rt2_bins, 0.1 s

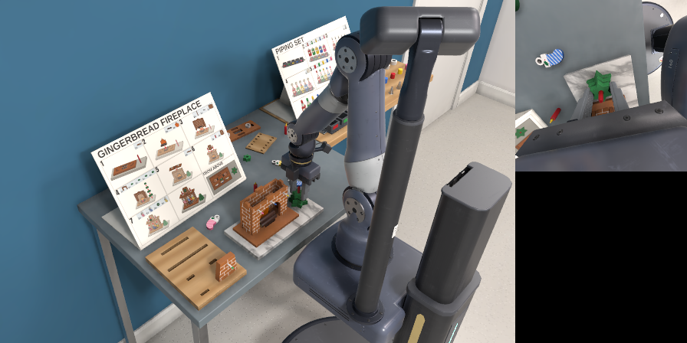R 320 -36 58, 0 0 -100, -100 0 0, 34. Base. Camera -394 841 1060, 55 -54 -63, -70 -71 0

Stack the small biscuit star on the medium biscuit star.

0 128 128 128 128 128 128 152 128 128 128
